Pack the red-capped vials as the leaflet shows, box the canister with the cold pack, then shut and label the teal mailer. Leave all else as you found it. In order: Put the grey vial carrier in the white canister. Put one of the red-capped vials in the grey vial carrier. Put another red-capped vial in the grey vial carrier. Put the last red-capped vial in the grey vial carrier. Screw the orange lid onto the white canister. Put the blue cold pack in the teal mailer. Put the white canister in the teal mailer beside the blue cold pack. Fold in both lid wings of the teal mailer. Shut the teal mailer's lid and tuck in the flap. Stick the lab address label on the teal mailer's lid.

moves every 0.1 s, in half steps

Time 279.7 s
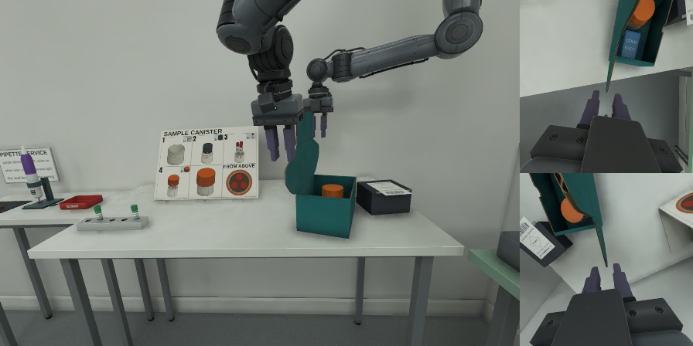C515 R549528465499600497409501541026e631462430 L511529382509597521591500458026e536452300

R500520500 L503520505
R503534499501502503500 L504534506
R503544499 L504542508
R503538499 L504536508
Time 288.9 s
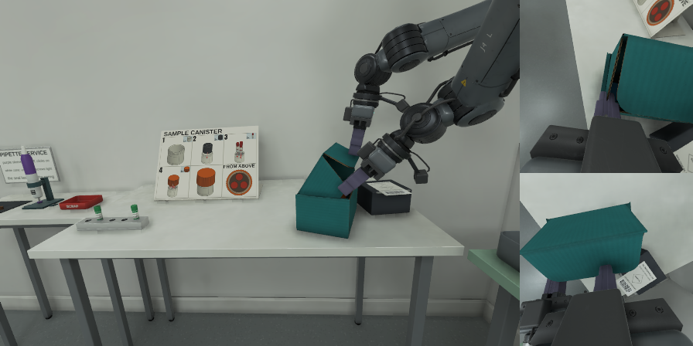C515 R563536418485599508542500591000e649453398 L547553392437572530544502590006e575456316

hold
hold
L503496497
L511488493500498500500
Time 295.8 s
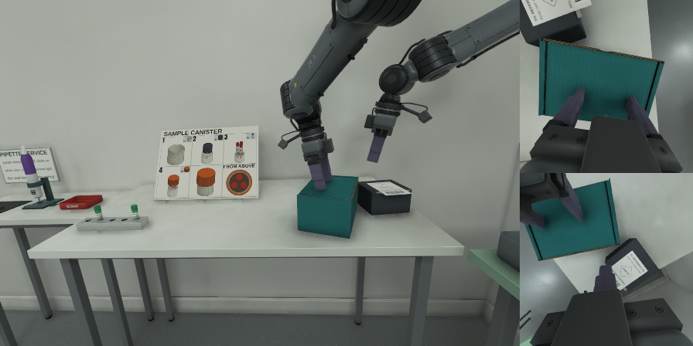C515 R578542422481598510544500590000e664448399 L542556416521597490456500410077e543461347

L503482497
L502464501
L499452502
L500460500
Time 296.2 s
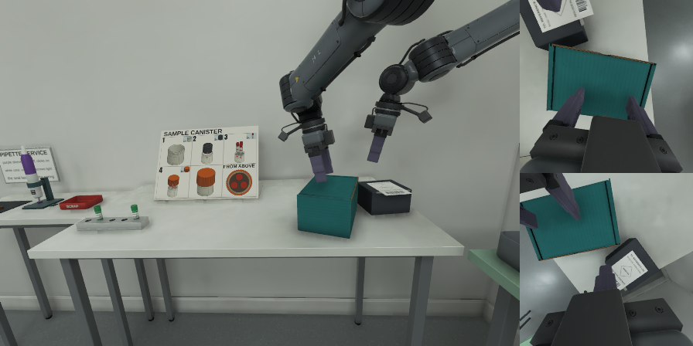C515 R578542422481598510544500590000e664448399 L543549416522597490456501410078e548462345

L498474499
L500486500
hold
hold
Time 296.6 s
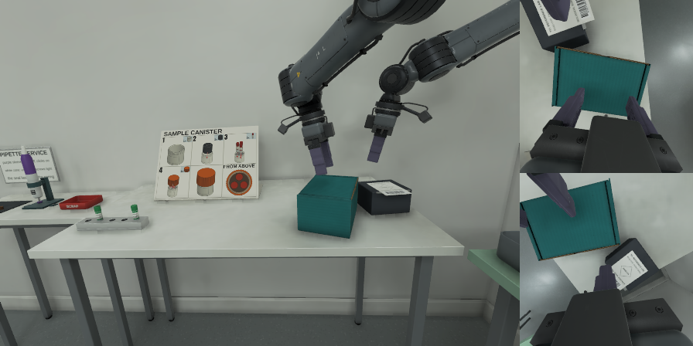C515 R578542422481598510544500590000e664448399 L542545416522597490456500410078e550462345

hold
B499500499
B495501491
B486502477
B477503461
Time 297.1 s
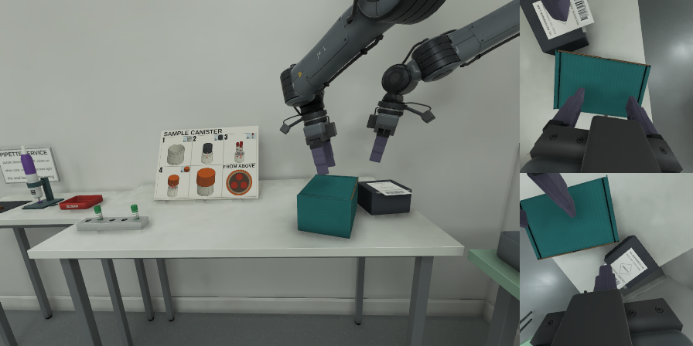C515 R579542421481598510546500589000e667448395 L544545416521597490455500411078e551462345

B469504448
B464505439
B461506433
B460506432
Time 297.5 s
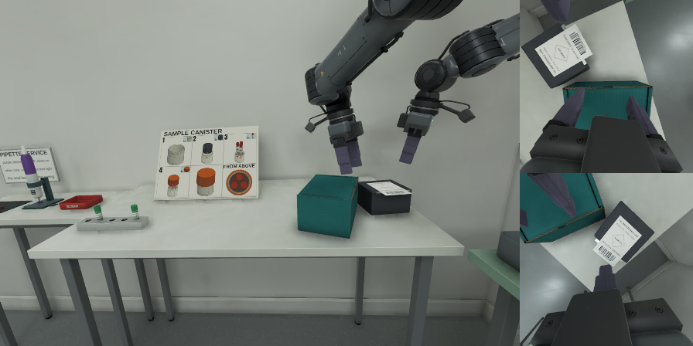C515 R596542413483598513560500580000e678448371 L560546414519597486440500420078e555462342

B462505435
B466505443
B473504454
B481502467
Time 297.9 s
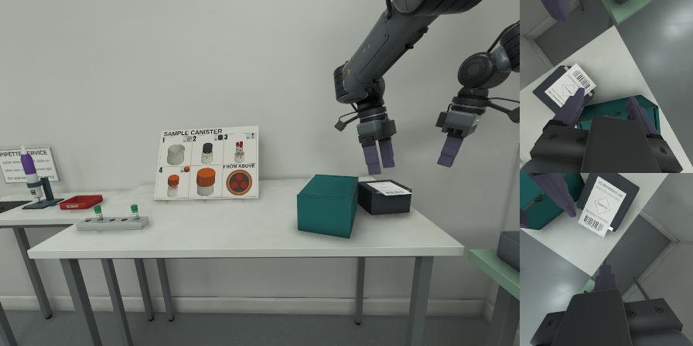C515 R613542400486598516574500567000e686448345 L578546407516597483426500432078e559462339

B490501483
hold
hold
hold
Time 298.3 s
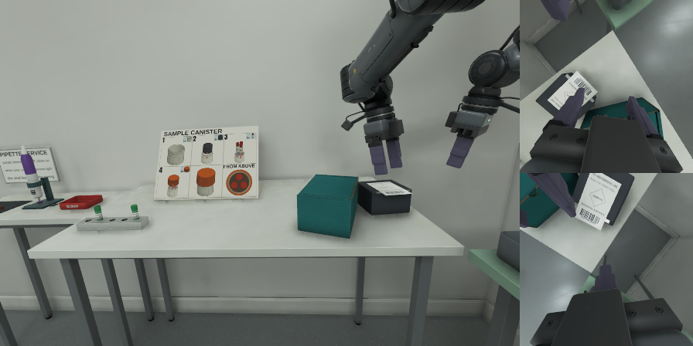C515 R616542397487598517577500564000e686448341 L582545406515597482423500436078e560462338

hold
hold
hold
R500502500 L500502500
R500512500e500512500 L500512500e500512500
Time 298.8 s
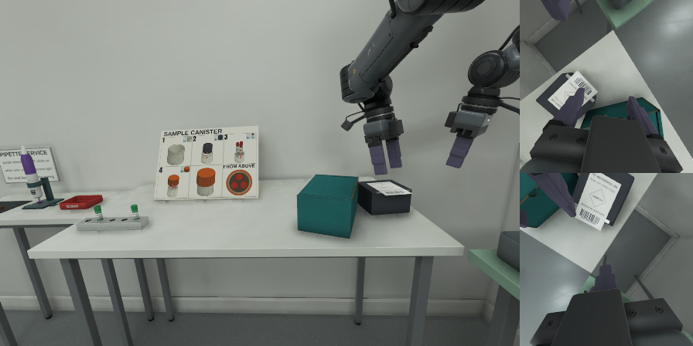C515 R616542397487598516577500564000e686448341 L582546406516597482423500436078e560462338

R500526500e500528500 L500526500e500528500
R500540500e500540500 L500540500e498540499
R500548500e497542501 L500550500e495542503
R500550500e497542501 L498550499e495540503
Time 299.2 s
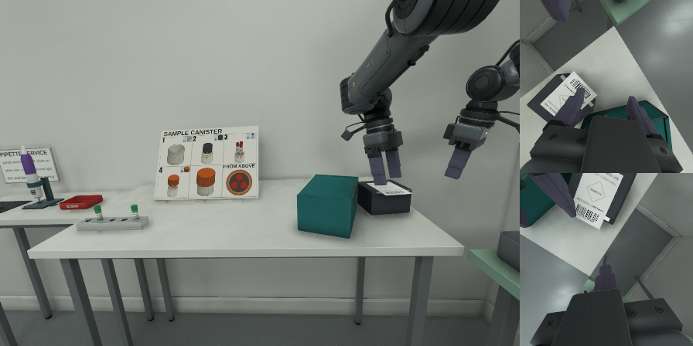C515 R616551397487598516577500564000e686456341 L582554406516597482423500436078e559469339

R500544500e500540500 L500542500e497540501
R500534500e503540499 L502532501e505540497
R500518500e505532497 L500520500e510534495
L500508500
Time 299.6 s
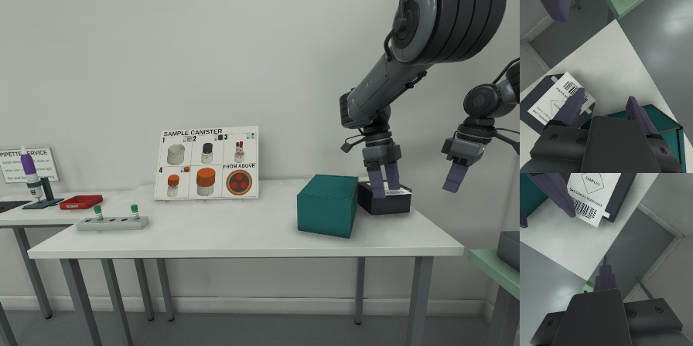C515 R616558397487598516577500564000e686464341 L582562406516597482423500436078e560478338

hold
hold
hold
hold
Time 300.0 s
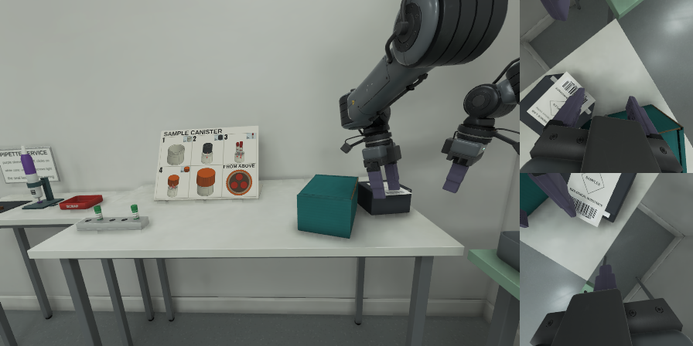C515 R616558397487598516577500564000e686464341 L582562406516597482423500436078e560478338

R508500509500500500540 L504500499510494497495
R516496520498500499540 L508498501521484494500
R531492534497500497540 L516498497537472491500
R542488550495500496540 L523496499551464488495e428486383
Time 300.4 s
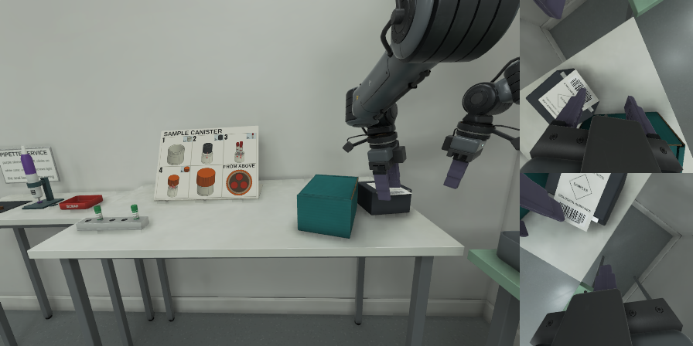C515 R621557403488598515577500564002e688465342 L584561406521598505435518427070e554478328

R552484564495500496540 L527492496558460484495e434476376
R560482571495500496540 L528488499563458483495e460470387
R564482574494500494540 L524486498563456483495e495472401
R562482574494500494532 L518484496565454484495e530476417
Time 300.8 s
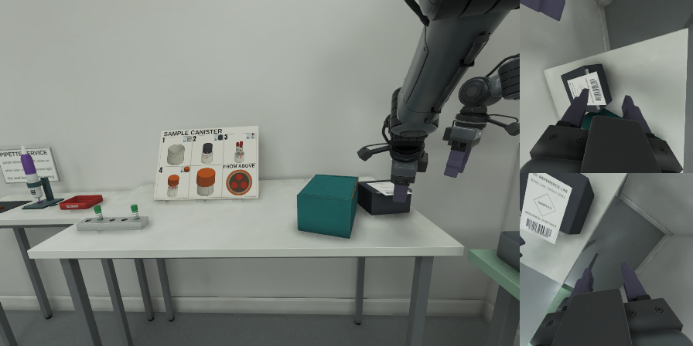C515 R634553418492599510577500564059e689466345 L590559405523581554464559428060e546473304

R561482576495500496500 L516484497565454484495e555482436
R562482574493500496500 L515482494562456485495
R562482574494500494500 L513482492561456487495
R561480576496500494500 L511482491557458488495
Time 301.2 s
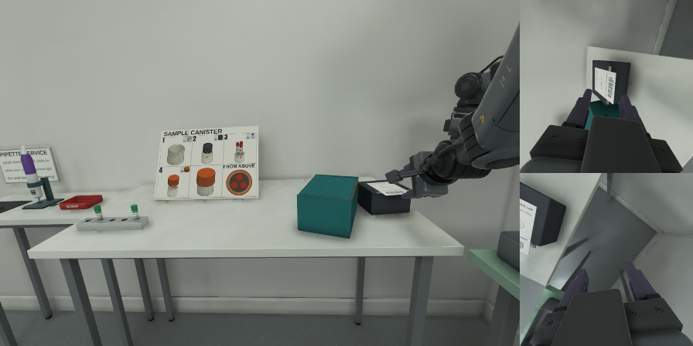C515 R648549435495600506577500564070e680469348 L593555404506545589492589456050e560470294

R562480574496500494500 L510486491544468489495
R560482573493500496500 L507490492530480493495
R555484569493500496500 L501496496513490498495
R547486560496500494500 L500500500504496499495
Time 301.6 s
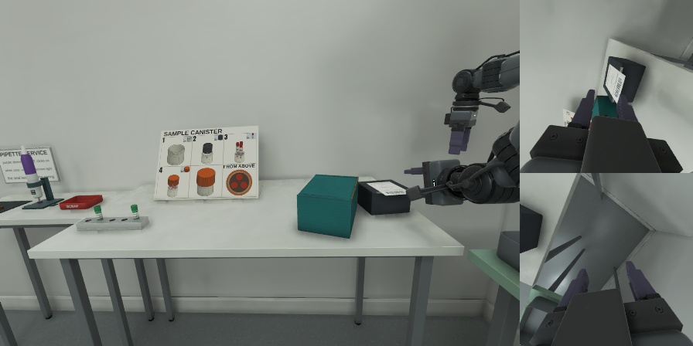C515 R660545450498600501577501564070e671475359 L594553403495528596501596472040e571470297

R535488541
R521494524499500497500
R509498511
hold
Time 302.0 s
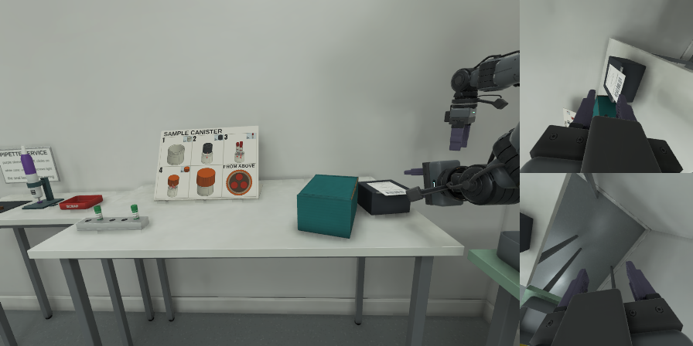C515 R665543455500600500577500564070e671476366 L594553403495527596501596473040e572470297

hold
hold
L500508506
L497520514
L497536522
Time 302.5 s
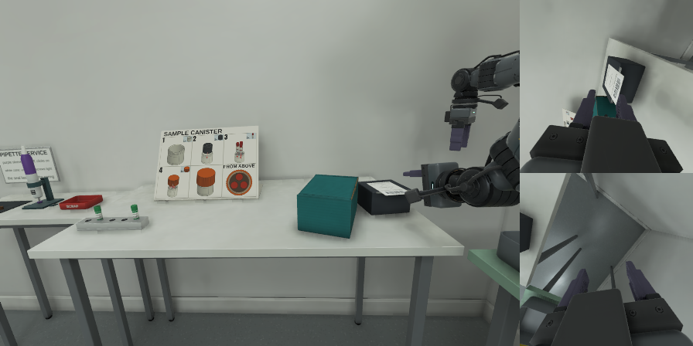C515 R665544455500600500577500564070e671476366 L594555404495527596501596473040e572471300

L497544528498500499500
L497534535
L497520535
L497510528
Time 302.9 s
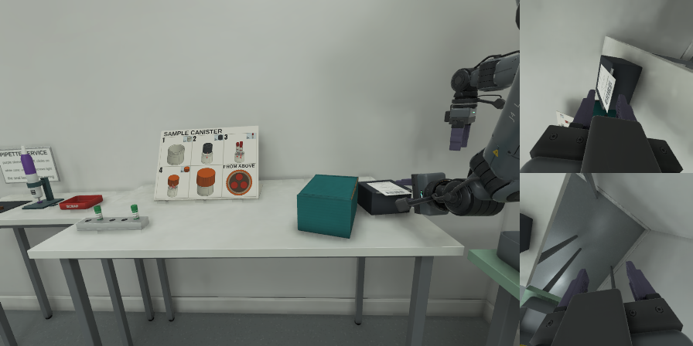C515 R665543455500600500577500564070e671476366 L593562410495528596502596472040e575474311

L499504523
L500502513
hold
hold
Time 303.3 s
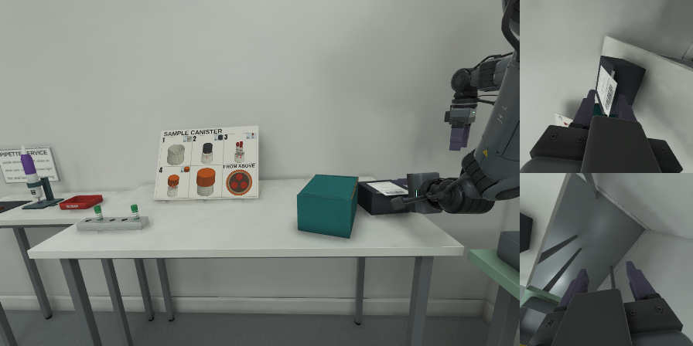C515 R665544455500600500577500564070e671476366 L593563414495528596502596472040e575475313

L500500500500498500495
hold
L500500500500500500500
hold
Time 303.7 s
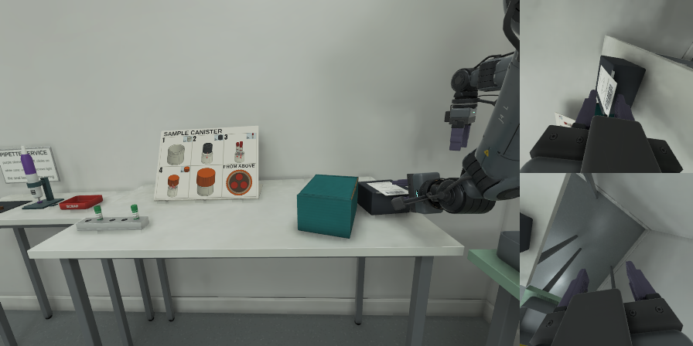C515 R665544455500600500577500564070e671476366 L593563414495528596502596472035e575475314

L500500500500500500495
hold
L500500500500500500495
hold
